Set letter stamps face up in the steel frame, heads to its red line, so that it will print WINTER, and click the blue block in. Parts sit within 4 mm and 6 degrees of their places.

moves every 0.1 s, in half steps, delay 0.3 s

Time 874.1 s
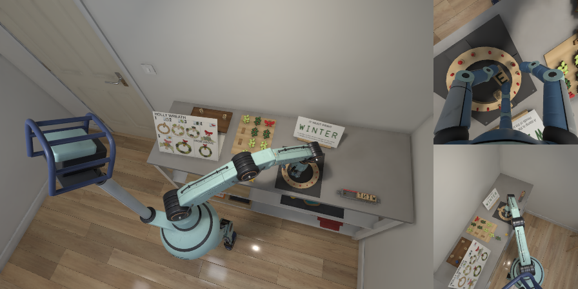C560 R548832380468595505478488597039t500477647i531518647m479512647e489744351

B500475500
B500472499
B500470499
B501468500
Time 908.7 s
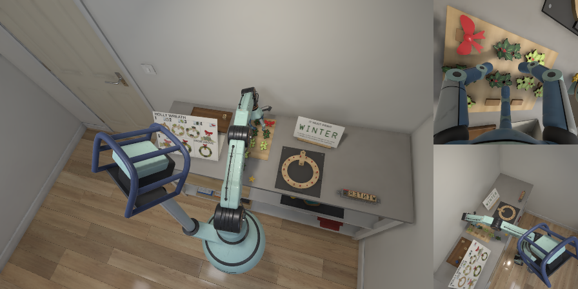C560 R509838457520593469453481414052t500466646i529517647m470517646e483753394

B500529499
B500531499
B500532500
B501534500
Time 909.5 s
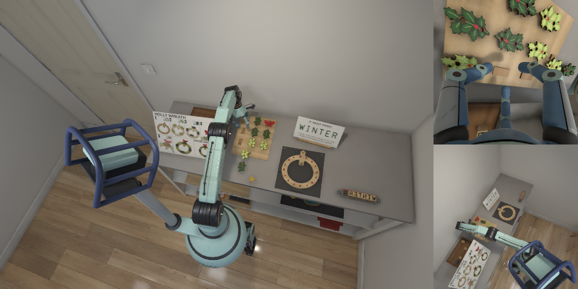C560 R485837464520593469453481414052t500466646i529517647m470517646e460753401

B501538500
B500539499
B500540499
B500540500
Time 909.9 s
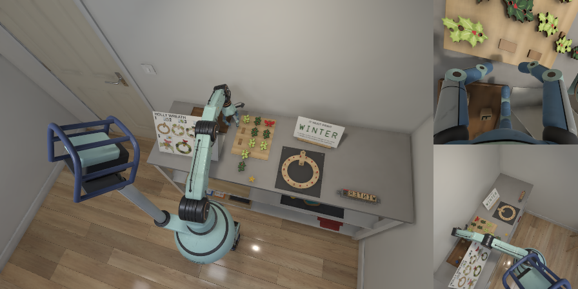C560 R469837469520593469453481414052t500466646i529517647m470517646e444753406

R500500500 B501539500
B501538500
B500538500
B500537500
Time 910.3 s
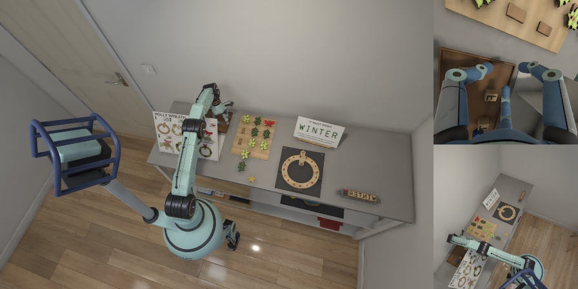C560 R452838473520593468452481414052t500466646i529517647m470517646e427753410

B500537500
B501535500
B501533500
B501532499
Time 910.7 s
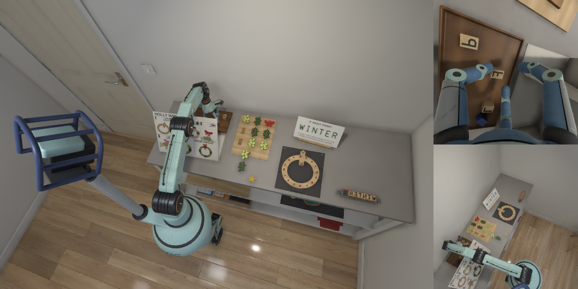C560 R436838478520593468452481414052t500466646i529517647m470517646e411753415

B500530499
B500528500
B500526500
B500524500
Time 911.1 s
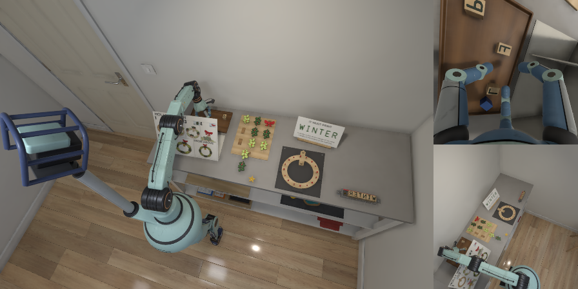C560 R423838482520593468452481414052t500466646i529517647m470517646e397753419

B500522500
B500519500
B500517500
B500514500
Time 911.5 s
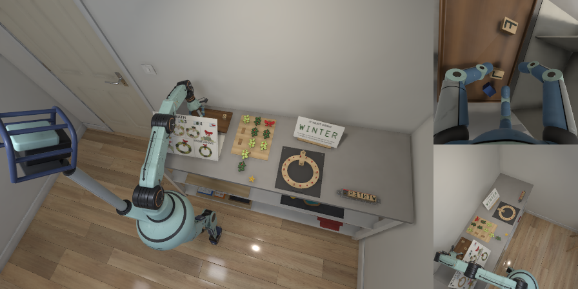C560 R412838485520593468452481414052t500466646i529517647m470517646e386753422

B501511500
B501508500
B500505500
B500503500
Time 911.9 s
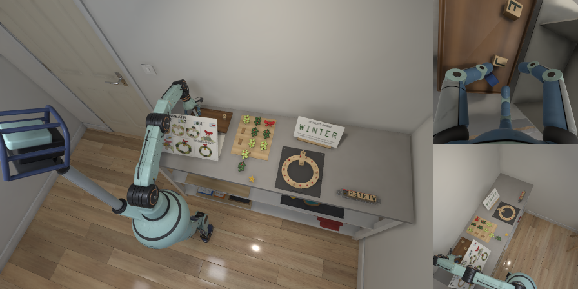C560 R405838487520593468452481414052t500466646i529517647m470517646e378753424

hold
hold
R499502501
R491506503
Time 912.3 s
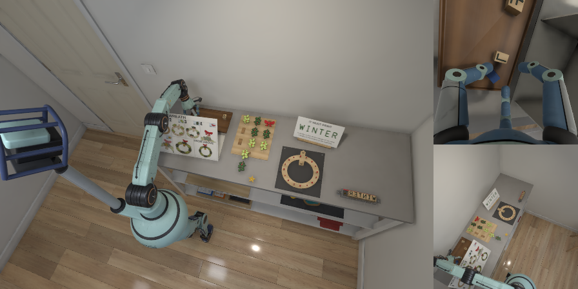C560 R403838488520593468452481414052t500466646i529517647m470517646e376753425

R484510507
R483516508
R489520505
R496522504
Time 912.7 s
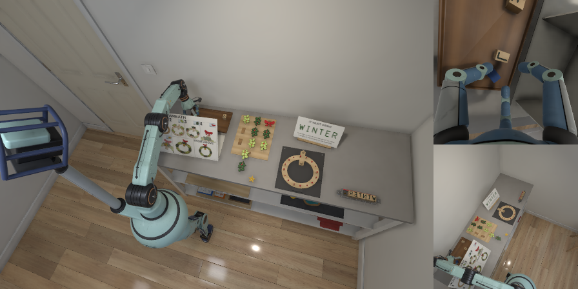C560 R402838488520593468452481414052t500466646i529517647m470517646e376753426

R499524501
R500524500
R500522500
R501516501
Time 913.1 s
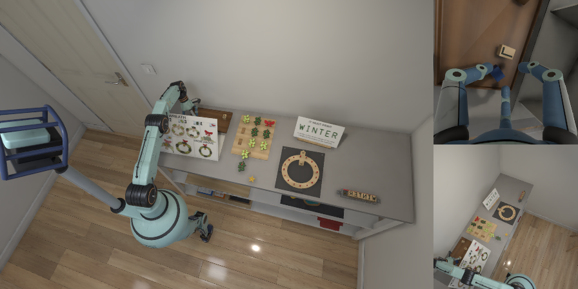C560 R400843489520593468452481414052t500466646i529517647m470517646e374757427

R501508501
R501504499
hold
R500500500
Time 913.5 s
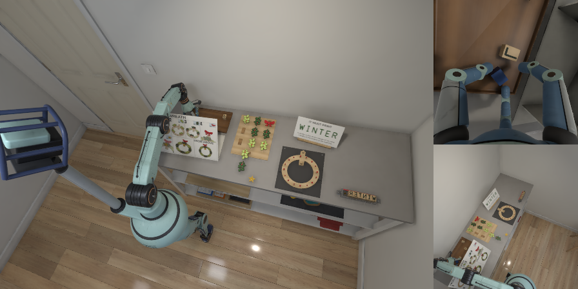C560 R400847489520593468452481414052t500466646i529517647m470517646e374760427

hold
Rt500508500m509495500
Rt500511500m510495500
hold
hold
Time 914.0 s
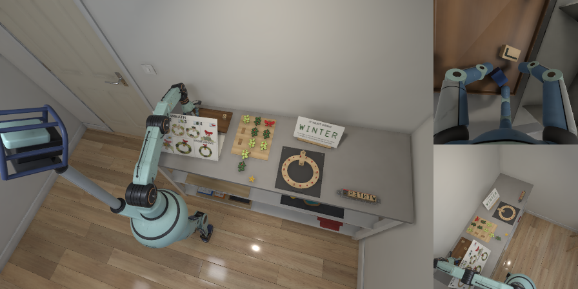C560 R400847489520593468452481414052t500466646i529517647m470517646e374761427

Rt500504500m504497500
Rt500505500m505496500
Rt500506500m507494499
Rt500506499m507492498
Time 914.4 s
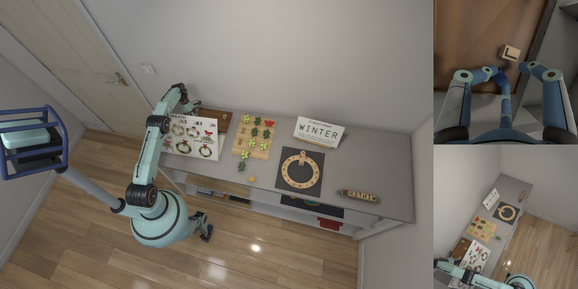C560 R400847489520593468452481414040t500476647i529517647m478513647e374761427

Rt500507498m508491496
Rt500507497m508489495
hold
hold
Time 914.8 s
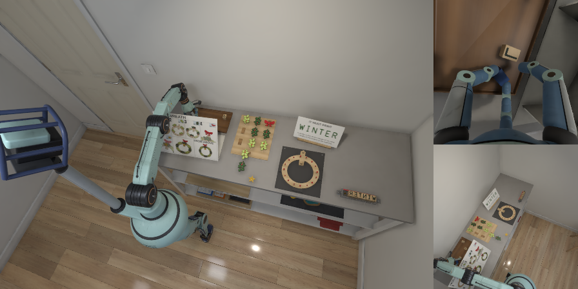C560 R400847489520593469452481414038t500477648i529517647m480513648e374761427

R500476500
R504450499501506499500
R531436495509530489500
R560442490516556479500
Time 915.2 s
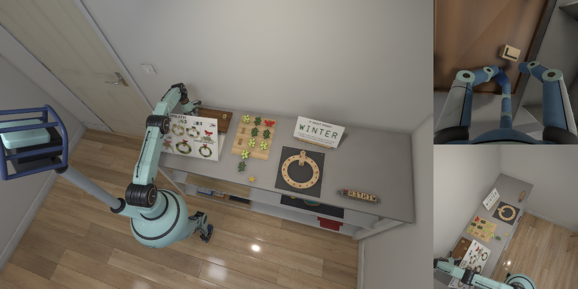C560 R400847489520593468452481414038t500477647i529517647m480513648e374761427

R581452489520572475500
R588466488525578474500
R591474488526584472500
R592478486526584472500
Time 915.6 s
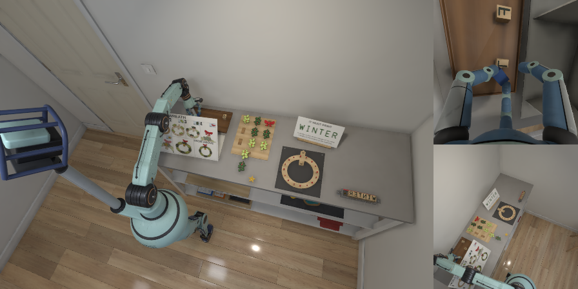C560 R409834488521593471428495431038t500477647i529517647m480513648e377752425

R592482486525582474500
R592484483526582475500
R594486482529584475500
R592486481530584477500
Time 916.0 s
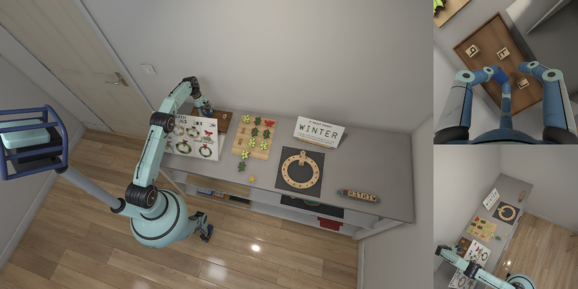C560 R429829486524594475403521488038t500477647i529517647m480513648e387748421

R591488476529582478500
R592488475529584478500
R593490472530584479500
R590492469530582479500
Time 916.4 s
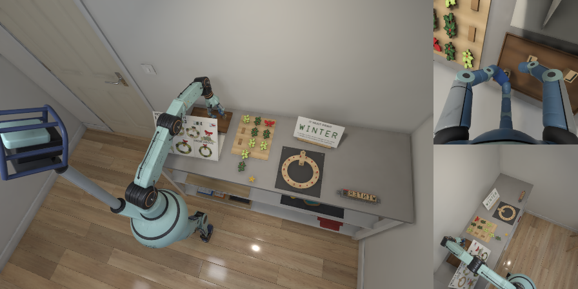C560 R450826482526594479421533552038t500477647i529517647m480513648e396748418

R588492465532584481500
R587492461533584482500
R586492456533584482500
R583494454534584484500
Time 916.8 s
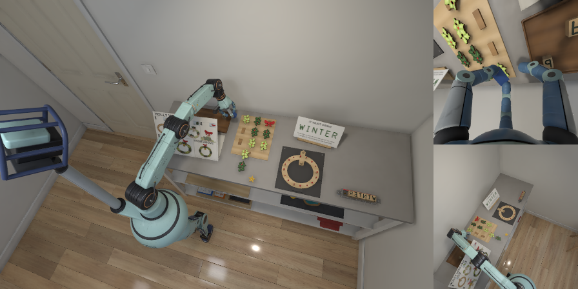C560 R470823475528594483475524594038t500477647i529517647m480513648e405750413

R579494449533584485500
R578494442534584487500
R572498436534582487500
R569498431536582488500
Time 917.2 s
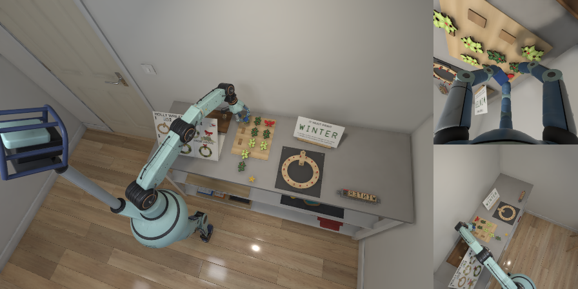C560 R488822466531594488539499592038t500477647i529517647m480513648e414749407

R564498425536582488500
R561498416537584489500
R553500411537582492500
R550500405537580492500
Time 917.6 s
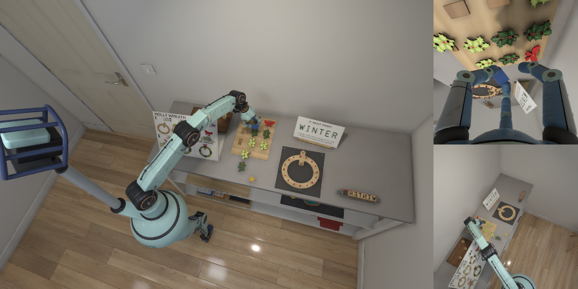C560 R505822451533594492584474548038t500477647i529517647m480513647e421744399

R545502396537580492500
R537504395535576494500
R531506390534572495500
R525508387533570496500
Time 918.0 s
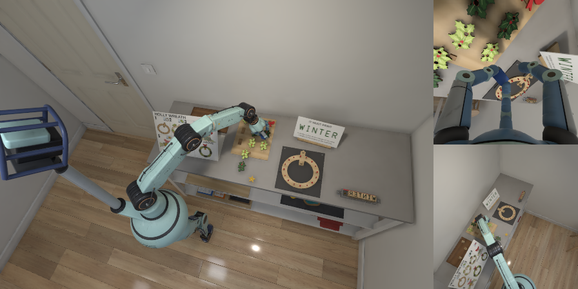C560 R517822431536593496592464482038t500477647i529517647m480513647e426735388

R518510383531566498500
R514514379531562498500
R508518379528556498500
R502520381524550499500
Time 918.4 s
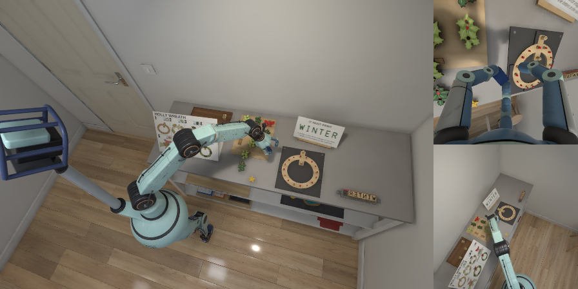C560 R523823407538592500565473429038t500477647i529517647m480513647e428726375

R499524395517538500500
R497528416511526500500
R498528446508516500500
R499526470
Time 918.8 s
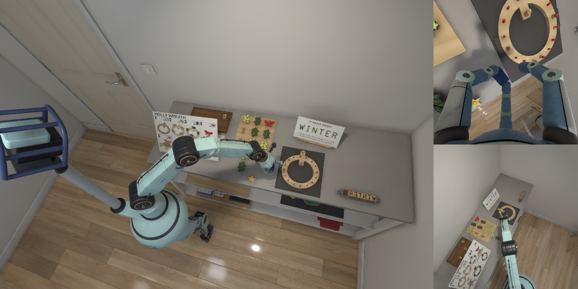C560 R525827381540592503530490405038t500477647i529517647m481513647e430719362

R500516489500502500500
hold
hold
hold
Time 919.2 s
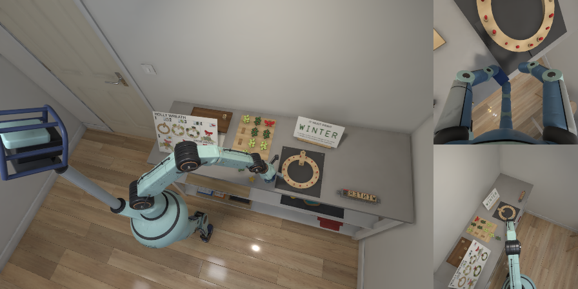C560 R524833370540592504520495402038t500477647i529517647m481513647e432720356

hold
B500497500
B500493500
B500490500
B500487500
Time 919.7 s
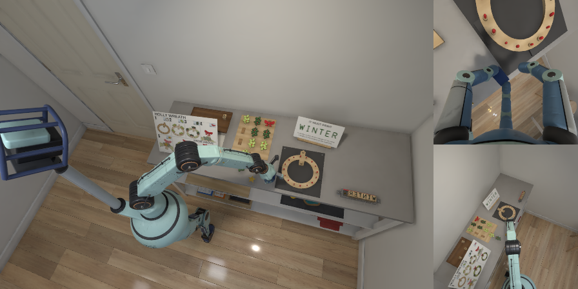C560 R524833370540592503520495402038t500477647i529517647m481513647e432720356

B499484500
B499481501
B500478501
B500475500
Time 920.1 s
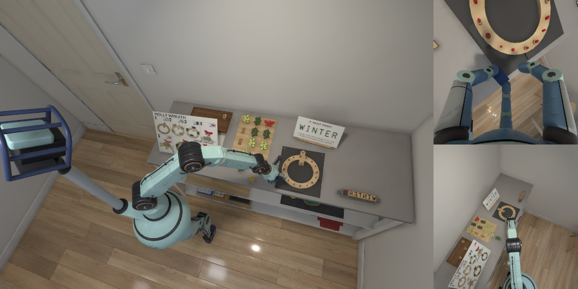C560 R529833369540592503520495402038t500477647i529517647m481513647e436720355

B500473500
B499470501
B499468501
B499467500
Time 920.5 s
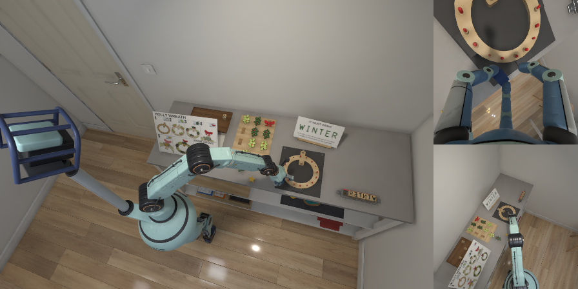C560 R539833367540592503520495402038t500477647i529517647m481513647e445720353

B500465500
R500500500 B500464501
B499462501
B499462501
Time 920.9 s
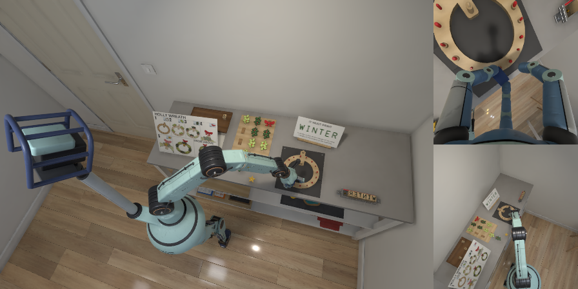C560 R552833363540592503520495402038t500477647i529517647m481513647e458720349

B499461501
B499461501
B499462500
B500462500
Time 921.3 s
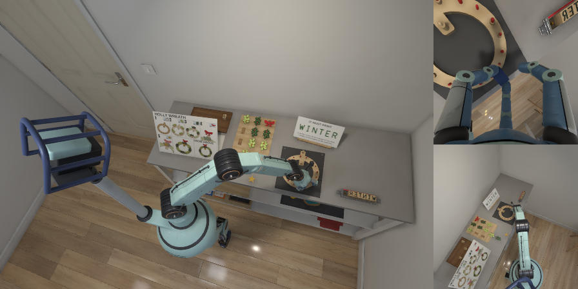C560 R568833358540592504520495402038t500477647i529517647m481513647e474720344

B500463501
B499463501
B499464501
B499466500
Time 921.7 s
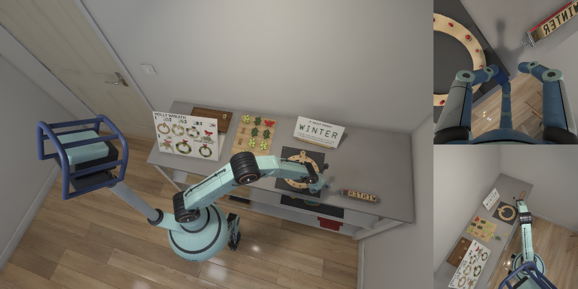C560 R584833354540592504521495402038t500477647i529517647m481513647e490720339

B499469500
B500470501
B500472501
B500474500
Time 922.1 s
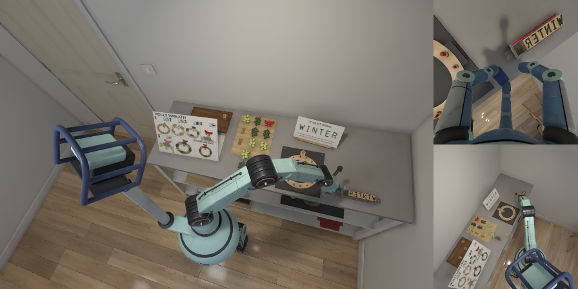C560 R599833350540592504521495402038t500477647i529517647m481513647e505720335

B499478500
B499481500
B500484500
B500486501
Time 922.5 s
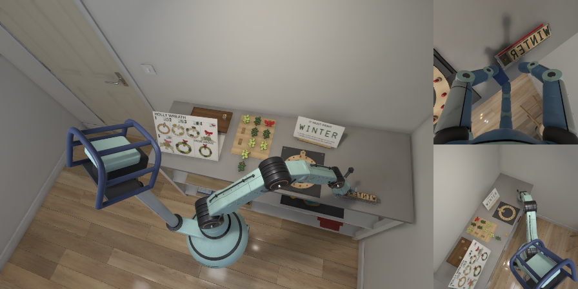C560 R611833347540592504521495402038t500477647i529517647m481513647e517720332

B500489501
B500493500
B500497500
hold
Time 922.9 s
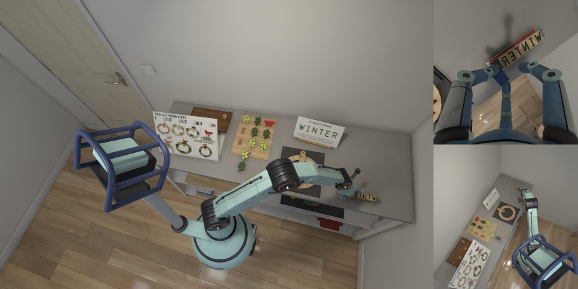C560 R617833345540592504521495402038t500477647i529517647m481513647e524720330

hold
hold
hold
R503510506503504500500
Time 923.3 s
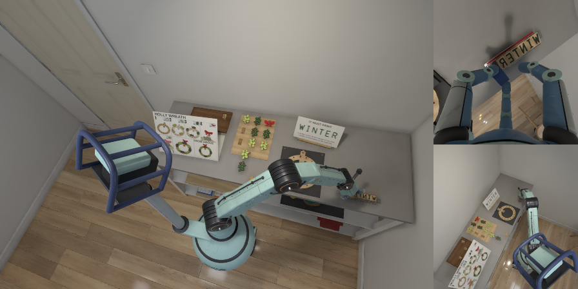C560 R618833345540592504521495402038t500477647i529517647m481513647e526720329

R503522511503506500500
R504530510503506500500
R503532506
R501536501500502500500
R500536500
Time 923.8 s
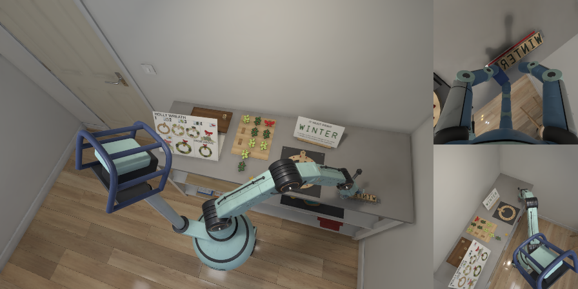C560 R618835346540592504519496402038t500477647i529517647m481513647e527722330

R500530500
R500518500
R500508500
R499504499
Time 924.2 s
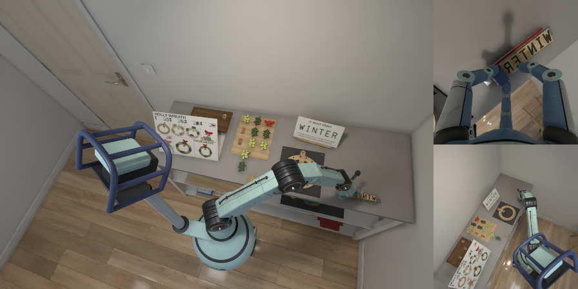C560 R619843347540592504517497401038t500477647i529517647m481513647e530726331

R499504496
R499504496
R500504500491500503500
R501504507483500505500
